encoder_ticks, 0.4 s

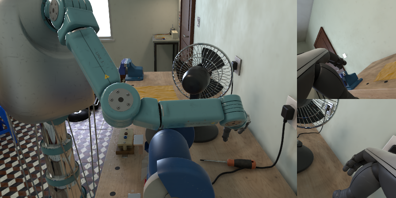R joints -11 45 32 72 87 -55 -37, 371 -585 136, 22 28 -93, 97 -13 19, 48, tips 15 15 124, 21 78 126, 4 78 125. L joints -33 22 5 110 -5 9 38, 365 306 133, 71 -22 -67, -70 -10 -71, 96, tips 15 12 123, 21 -106 124, 4 -106 125. Torso joints 506. Base. Camera -306 -898 577, 63 67 -41, 72 -69 -2
1920,2562,2409,2872,3037,1421,1628,48,15,15,124,21,78,126,4,78,125,1667,2294,2108,3298,1996,2152,2481,96,15,12,123,21,-106,124,4,-106,125,506,0,0,2048

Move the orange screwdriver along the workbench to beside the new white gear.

1980,2575,2366,2801,3049,1401,1409,48,15,16,125,21,78,126,4,79,125,1667,2294,2108,3298,1996,2153,2481,96,15,12,123,21,-106,124,4,-106,125,506,0,0,2048
